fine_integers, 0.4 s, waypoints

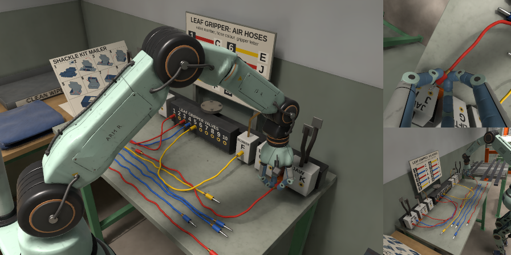R 529 -205 97, 1 -9 -100, -4 99 -9, 6, tips 0 -16 145, 6 6 143, -6 6 142. Base. Camera -136 -529 752, 59 60 -54, 71 -70 0
52908,-20468,9651,-558,31274,-1483,607,0,-1638,14524,639,561,14259,-581,583,14235,0,0,0

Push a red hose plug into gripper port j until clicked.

56755,-19834,5576,-2513,31037,-1499,0,100,462,13324,-561,-939,13159,219,-817,13435,1,15,0
